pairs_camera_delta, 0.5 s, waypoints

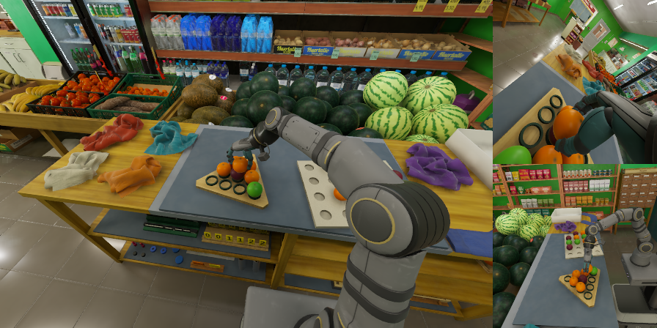R -21 -1 641, -4 71 70, -90 -33 28, 48, tips 13 8 105, 18 69 105, 3 69 105. Base. Camera 577, 0 -73 -69

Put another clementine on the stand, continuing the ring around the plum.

position x=-59 y=+52 z=+43 rotation rx=-0.1 ry=-6.7 rz=-5.9 grip=-15 thumb thumb_x=+0 thumb_y=+11 thumb_z=-1 index index_x=+0 index_y=-7 index_z=-1 middle middle_x=+0 middle_y=-5 middle_z=-1 | base forward=+0 left=+0 turn_left=+0.0
